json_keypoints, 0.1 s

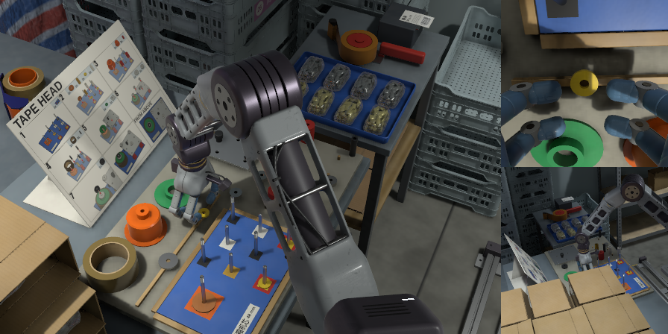R 788 -306 35, 1 0 -100, 0 100 0, 36, tips 18 -26 130, 18 26 130, -18 26 131, -18 -26 130. Base. Camera 232 489 1169, 32 -61 -72, -89 -46 0
{"arm": {"points": [787.1, -306.0, 154.9, 788.0, -334.5, 35.0, 787.9, -278.5, 34.8], "thumb": [18.4, -26.0, 130.3], "index": [18.4, 25.9, 130.4], "middle": [-18.4, 25.6, 130.5], "ring": [-18.4, -25.8, 130.2]}, "base": [0.0, 0.0, 0.000]}

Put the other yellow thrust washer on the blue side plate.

{"arm": {"points": [787.2, -306.0, 150.0, 788.1, -334.3, 30.1, 788.1, -278.5, 29.9], "thumb": [18.4, -26.5, 130.3], "index": [18.4, 26.1, 130.5], "middle": [-18.4, 26.4, 130.4], "ring": [-18.4, -25.9, 130.1]}, "base": [0.0, 0.1, 0.000]}
